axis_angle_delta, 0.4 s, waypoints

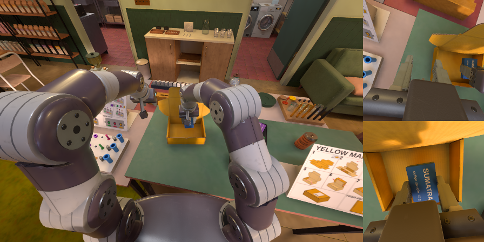R 511 -39 122, 19 -4 -98, 6 -100 5, 49. L 506 150 256, 53 -3 -85, -3 -100 1, 40. Base. Head 0 49. Camera 20 0 679, 66 0 -75, 0 -100 0

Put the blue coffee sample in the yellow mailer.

right position: 0.1 5.6 -6.3; rotation: 0.61 -0.21 -0.76 4.8; gripper: 4.7
left position: 0.0 0.0 0.0
base: 0.0 0.0 0.0
